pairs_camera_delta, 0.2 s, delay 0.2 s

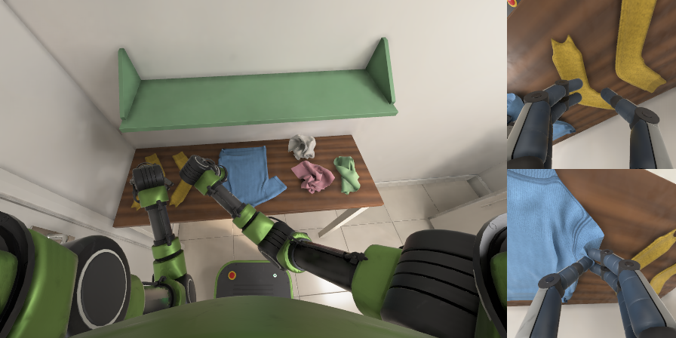R -165 69 823, -20 38 90, -90 29 -32, 0, tips 0 -7 146, 12 4 147, -12 3 147. L -374 52 789, -2 29 96, -81 -56 15, 26, tips 0 22 145, 12 -21 146, -12 -21 146. Base. Camera 1612, 0 -52 -85

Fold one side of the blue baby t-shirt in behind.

R: position x=-1 y=-11 z=-25 rotation rx=+6.4 ry=-3.4 rz=-0.3 grip=+1 thumb thumb_x=+0 thumb_y=+24 thumb_z=-14 index index_x=+0 index_y=-20 index_z=-11 middle middle_x=+0 middle_y=-20 middle_z=-11 | L: position x=+0 y=+0 z=+0 grip=+1 thumb thumb_x=+0 thumb_y=+0 thumb_z=+0 index index_x=+0 index_y=+0 index_z=+0 middle middle_x=+0 middle_y=+0 middle_z=+0
